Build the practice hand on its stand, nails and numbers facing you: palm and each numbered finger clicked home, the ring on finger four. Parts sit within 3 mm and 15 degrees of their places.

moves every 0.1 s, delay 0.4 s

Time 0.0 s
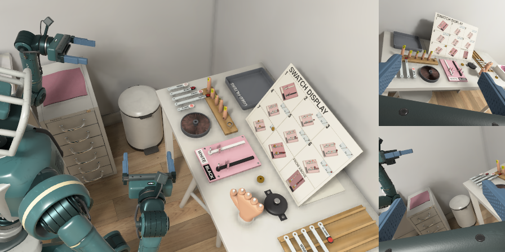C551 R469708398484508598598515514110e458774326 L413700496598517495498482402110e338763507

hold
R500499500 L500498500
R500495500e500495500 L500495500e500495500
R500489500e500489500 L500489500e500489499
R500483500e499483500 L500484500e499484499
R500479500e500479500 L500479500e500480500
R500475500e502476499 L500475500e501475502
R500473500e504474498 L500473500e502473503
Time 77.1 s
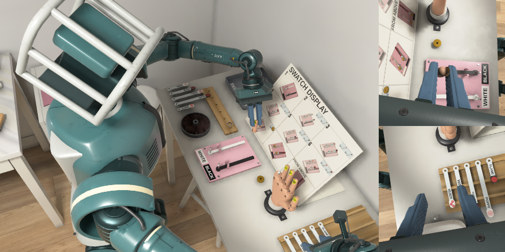C551 R583739345481585549593500536044e527673289 L555732438513583446403500477013e483701504

L516498463500496499500
L512510472500497499500
L507518481
L504520489
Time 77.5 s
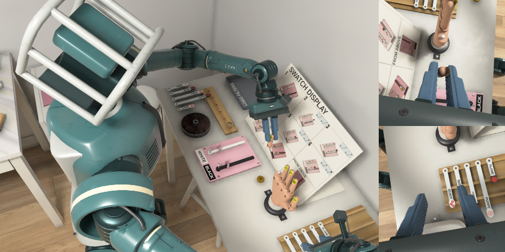C551 R583739345481585549593500536044e527673289 L563725418516583447405500470013e498701491

L502516494
hold
L500503500
hold
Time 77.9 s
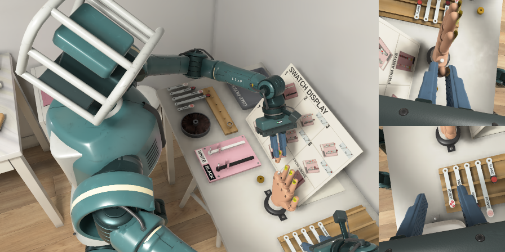C551 R583739345481585549593500536044e527673289 L567731408518583447405500467013e501703485

hold
hold
L500499499
L500500497
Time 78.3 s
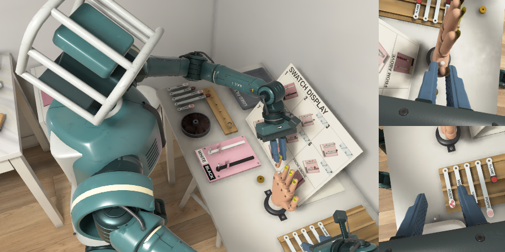C551 R583739345481585549593500536044e527673289 L567733408518583447405500467013e501704484

L501500495
L501500494
L501500494
L501500494
L502500494
L502500494
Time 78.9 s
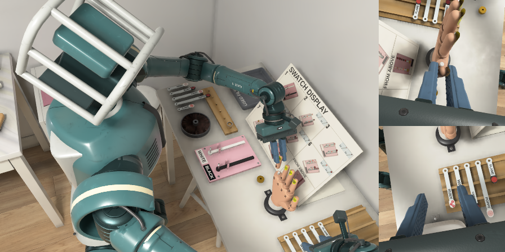C551 R583739345481585549593500536044e527673289 L567733407518583447405500467013e502704484

L501501495
L500503497
L500505499
L500506500
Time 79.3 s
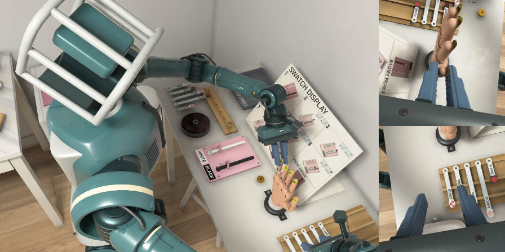C551 R583739345481585549593500536044e527673289 L568733404518583447405500467013e503704481

L500506500
L500507500
L500510500
L500513500
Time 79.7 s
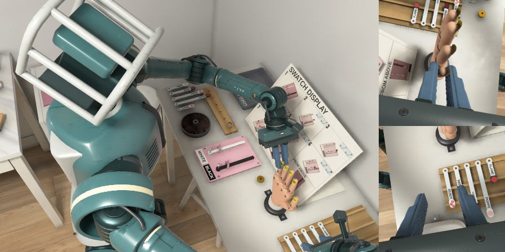C551 R583739345481585549593500536044e527673289 L568734403518583447405500467013e503704481

L500515500
L501501500500500500500
L501501500501500501500
hold
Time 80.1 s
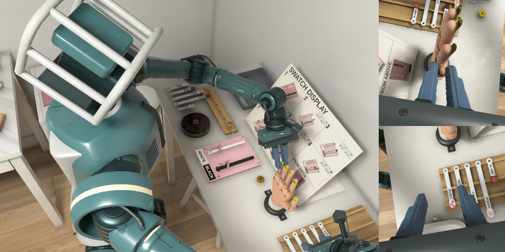C551 R582739345481585549593500536044e527673289 L568735403519583447405501468013e503705481

hold
hold
hold
L500497500500499500500
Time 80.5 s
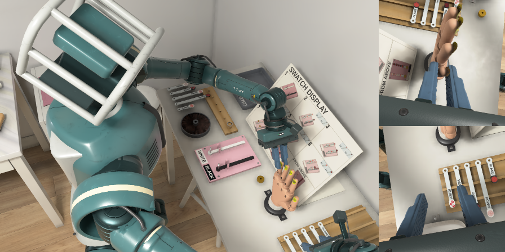C551 R583739345481585549593500536044e527673289 L568735403518583447405500468013e503705481

L500495500
L500496500500500500500
hold
hold
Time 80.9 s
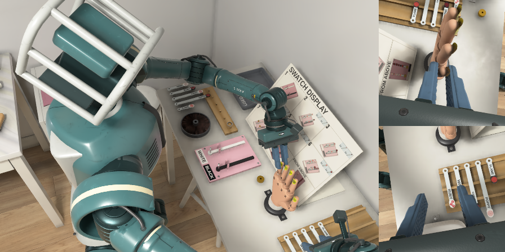C551 R583739345481585549593500536044e527673289 L568735403518583447405500468013e503705481

L499498504
L498497508500501500500
L498498511
L498501511
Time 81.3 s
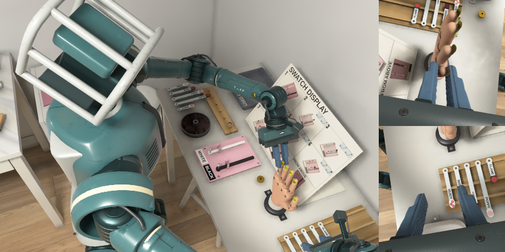C551 R583739345481585549593500536044e527673289 L568734403519583447406500467013e503704481

L498502507
L499502503
hold
hold
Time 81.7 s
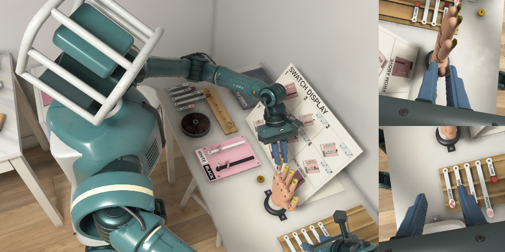C551 R583739345481585549593500536044e527673289 L568733406518583447405500468013e502704484

L500500500
hold
hold
L501500498
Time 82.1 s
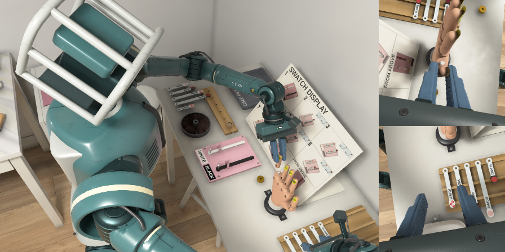C551 R583739345481585549593500536044e527673289 L567733408518583447405500468013e501704484

L501500496
L501500495
L501500495
L501500494
L501500494
L502500494
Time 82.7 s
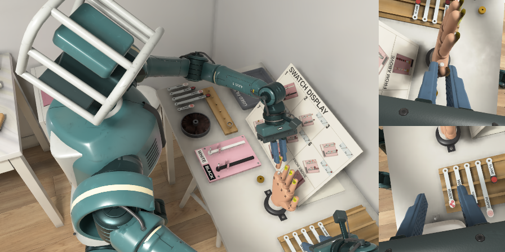C551 R583739345481585549593500536044e527673289 L568733406518583447405500468013e502704483

L502500494
L501502496
L500504498
L500506500
